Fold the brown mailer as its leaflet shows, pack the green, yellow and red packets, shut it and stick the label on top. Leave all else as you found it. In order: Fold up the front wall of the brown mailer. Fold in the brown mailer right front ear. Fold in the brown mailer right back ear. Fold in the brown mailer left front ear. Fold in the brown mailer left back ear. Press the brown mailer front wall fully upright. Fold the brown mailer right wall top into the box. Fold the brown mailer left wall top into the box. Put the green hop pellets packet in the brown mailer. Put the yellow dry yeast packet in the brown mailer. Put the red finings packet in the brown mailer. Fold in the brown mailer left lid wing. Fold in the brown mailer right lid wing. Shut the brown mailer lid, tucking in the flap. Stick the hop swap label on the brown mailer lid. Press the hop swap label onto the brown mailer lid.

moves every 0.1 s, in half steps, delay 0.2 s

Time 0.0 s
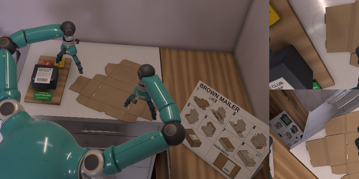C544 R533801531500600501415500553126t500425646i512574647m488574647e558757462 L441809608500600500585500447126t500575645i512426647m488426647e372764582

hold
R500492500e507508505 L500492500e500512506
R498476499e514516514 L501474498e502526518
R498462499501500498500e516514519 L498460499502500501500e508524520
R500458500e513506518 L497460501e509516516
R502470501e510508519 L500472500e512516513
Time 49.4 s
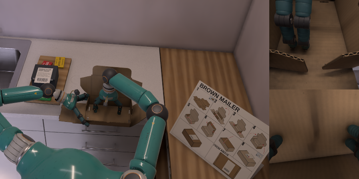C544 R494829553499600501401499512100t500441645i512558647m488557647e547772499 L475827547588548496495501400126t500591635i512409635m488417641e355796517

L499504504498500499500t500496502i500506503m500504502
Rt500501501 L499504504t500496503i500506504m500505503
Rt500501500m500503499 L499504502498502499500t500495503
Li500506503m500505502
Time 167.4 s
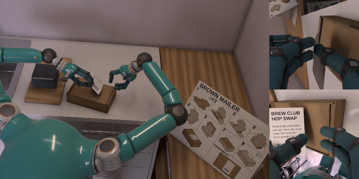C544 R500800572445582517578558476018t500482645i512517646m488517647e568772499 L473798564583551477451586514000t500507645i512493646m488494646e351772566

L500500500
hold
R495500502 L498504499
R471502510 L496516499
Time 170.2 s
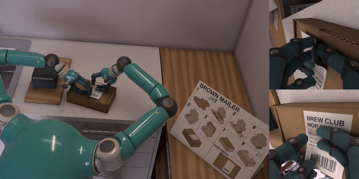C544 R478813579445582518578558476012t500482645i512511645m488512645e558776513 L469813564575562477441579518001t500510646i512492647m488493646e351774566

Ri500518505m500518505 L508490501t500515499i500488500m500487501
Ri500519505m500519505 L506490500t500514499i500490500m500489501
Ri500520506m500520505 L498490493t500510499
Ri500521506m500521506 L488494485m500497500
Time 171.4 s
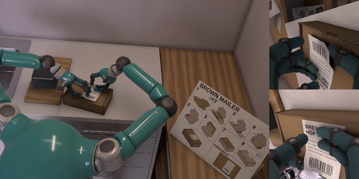C544 R476813578444581518577559476013t500482645i512512645m488513645e558775513 L465810557576561478442579519034t500528646i512477647m488477647e346771563

Ri500530505m500527505 Lt500495499
R509540505i500531505m500528505 Lt500494499
R511544504i500532505
R511546504m500529505 Lt500495498
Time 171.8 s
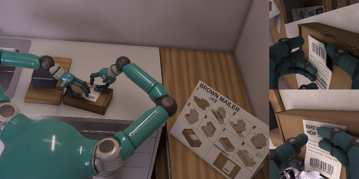C544 R476812579444581518578559477015t500482645i512513646m488514646e558775513 L465810557576561478442579518032t500526646i512477647m488477647e346771562

Ri500533505 L497500497
R509546503i500534505m500530505 L493500495t500501500
Ri500535505m500531505 L487502489t500503501
Ri500536505m500532505 L483502483
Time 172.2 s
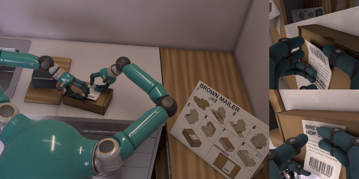C544 R476812579444581519578559477014t500482645i512513646m488514645e558775513 L463810555575562477441579518027t500521644i512477647m488477647e345770562

L485502484
Ri500537504m500533505 L492502493
Ri500538504
Ri500539504m500534505
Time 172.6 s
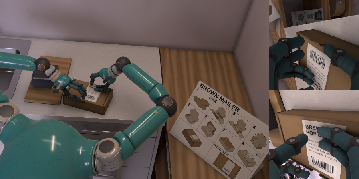C544 R476812579444581519578559477015t500482645i512513646m488514646e558775513 L460810551576562478441579518029t500524645i512477647m488477647e341770559

Ri500540504
Ri500540504m500535505
Ri500541504m500535505
Rm500536505
Ri500542504 L504502508
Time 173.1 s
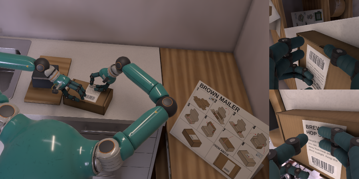C544 R476812579444581519578559477015t500482645i512514646m488515646e558775513 L460810551576562477441579518029t500524645i512477647m488477647e341770559

hold
Ri500543503
L504502506
Ri500543503m500536505
R511544504i500543503 L506500507500500504500t500495500i500505500m500505500
R507530503m500536504 L517488513504504517500
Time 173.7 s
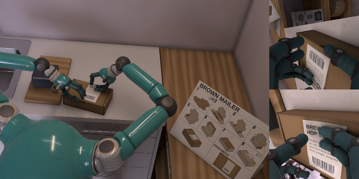C544 R476812579444581519578559477016t500482645i512515646m488516646e558775513 L460810552576562477441579518029t500524645i512477647m488477647e342770559

R506516502494498498500 L531482520507506526500t500495500i500505500m500505500
R504506500 L547494528506504519500t500497499i500502499m500503499
R503500491496498499500i500535501m500528502 L551512530t500499500i500501500m500501500
R494508466i500528500m500521501 L537526522i500501500m500501500
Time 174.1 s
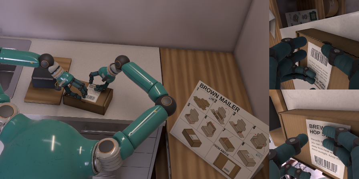C544 R475810579444581517578558478026t500482645i512525648m488525649e557774514 L464808554567571478432570523020t500519645i512482647m488482647e352767565

R487520450i500520500m500513500 L519532513
R489530462i500512501m500506500 L507528503
R501536481i500507501m500502500 L497520503
R520536486i500504501m500498500 L478514507
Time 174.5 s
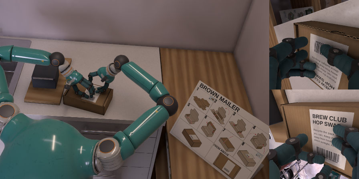C544 R473808573445581518579558478037t500482646i512536649m488536650e559772511 L471813558566572478432569523015t500515644i512483646m488483646e358769568

R531532490i500504502m500498501 L472510513t500507503
R527524508i500506502m500500501 L484506526t500510504
R522518527i500508502m500502501 L501506537t500511504
R519516541i500509503m500502501 L510506542t500512504
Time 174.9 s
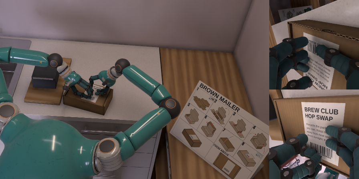C544 R477811571445581517579558478024t500482646i512523648m488523648e561774509 L467814560566572478432570523011t500511643i512483646m488483646e354770567

R510514542498500499500i500509503m500501501 L514508537t500513504
R488514532i500509502 L525510518t500514504
R473514522i500509502m500501500 L531510497t500515504
R471514515i500508502 L521512478t500515504e519490505
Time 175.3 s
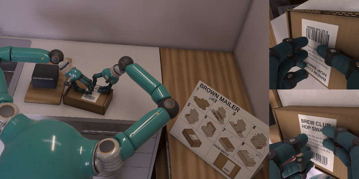C544 R479811578445582516579557477021t500482645i512520648m488521648e558775513 L470813567566572478432569523013t500513644i512483646m488483646e358771569

R475514510i500507502m500500499 L511514466t500515504
R472514511i500507502m500499500 L516516468
R468514512i500506502m500499500 L526516476t500515505
R465514513m500498500 L533516480t500516505
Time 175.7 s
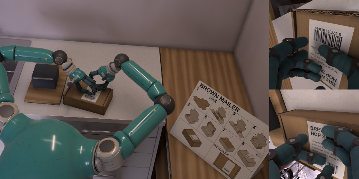C544 R473811580445582516579557477021t500482645i512519648m488520648e554775516 L474813563566572479432569523015t500516644i512483646m488483646e361768570

R469512508i500506502m500498499 L530516481
R477512494 L517516477t500516505
R490512481e507498494 L499518474
R511510476i500507502e520494482 L480518484t500516504
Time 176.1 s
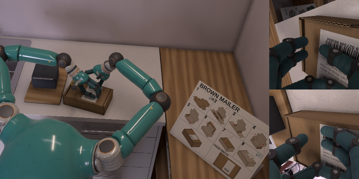C544 R467811582445582516579557477019t500482645i512518647m488518647e551775519 L479813559566572479432569523017t500517645i512483646m488483646e366767571

R527508478e525502477 L468516499
R534508483i500509502e525504477 L461516507t500518504
R532508488e523504479 L464514510t500519504
R519508494i500510502 L478514507
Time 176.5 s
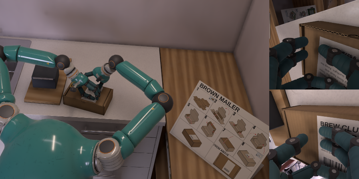C544 R470812577445582516579558478017t500482645i512515647m488517646e556774515 L476813557566572479432570524015t500515645i512483646m488483646e361768569

Lt500520504
hold
Ri500511503 L493516502
R507496498t500494500i500518502m500508501 L488504504t500526503i500495500m500495500
R524464492t500489500i500525501m500515500 L474468512t500534501i500489500m500489500
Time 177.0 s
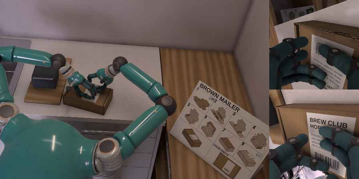C544 R473812576445582516579558478017t500482645i512515646m488516646e557774513 L473813558567571479432570523016t500516645i512483646m488483646e359768569

R544438480i500525500m500512500 L457438523t500534500
R560440465i500507499m500506500 L437434536t500524499
R571458452i500494499m500501500 L426444545t500494500
R577468448i500490500 L421452552t500482500
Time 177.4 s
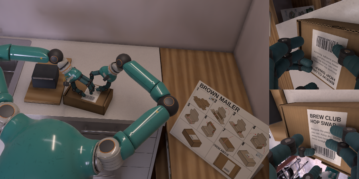C544 R479803573445582516579557477044t500472646i512538647m488528647e562770507 L466804562566572478432569523056t500547646i512474646m488474647e351766564

R579470448i500492500m500499500 L423454552t500481500
R578470450 L429458548
R576470449e529488428 L443464539t500495499
R571474454 L469482520
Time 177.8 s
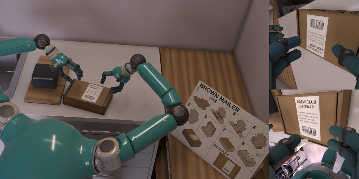C544 R499795560445582516579558477040t500471645i512529647m488528647e571769491 L447792574566572478432570523042t500532646i512472646m488472647e341766557

R557480461
R531490480
R508498495
hold
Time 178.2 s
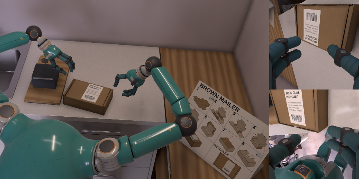C544 R510790552445582516579558477040t500471645i512528647m488528647e575768480 L444790576566572478432569523040t500529645i512472646m488472647e340766556

hold
hold
hold
L499500497
L500500496
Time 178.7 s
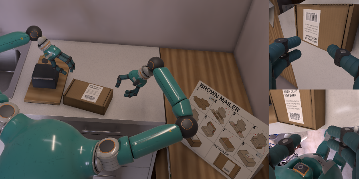C544 R511790552445582516579557477040t500471645i512528647m488528647e575768480 L444790577566572478432569523040t500529645i512472646m488472647e340766556

hold
hold
hold
hold
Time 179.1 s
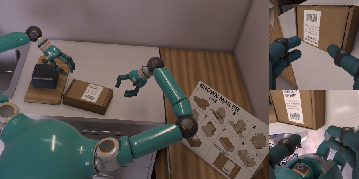C544 R511790552445582516579557477040t500471645i512528647m488528647e575768480 L444790576566572478432569523040t500529645i512472646m488472647e340766556

hold
hold
hold
hold
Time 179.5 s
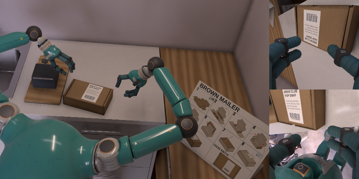C544 R510790552445582516579557477040t500471645i512528647m488528647e575768480 L443790576566572478432569523040t500529645i512472646m488472647e340766556

hold
hold
hold
hold
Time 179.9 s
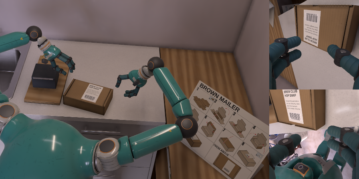C544 R510790552445582516579557477040t500471645i512528647m488528647e575768480 L443790576566572478432569523040t500529645i512472646m488472647e340766556

done
